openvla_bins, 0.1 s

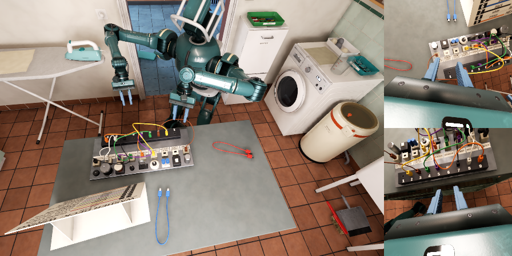R -359 -141 1018, 10 94 33, -97 16 -17, 28. L -57 -46 856, -17 85 50, -96 -25 9, 40. Base. Camera 968, 6 -57 -82

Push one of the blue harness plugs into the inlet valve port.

128 128 128 128 128 128 65 128 128 128 128 128 128 93 139 125 133
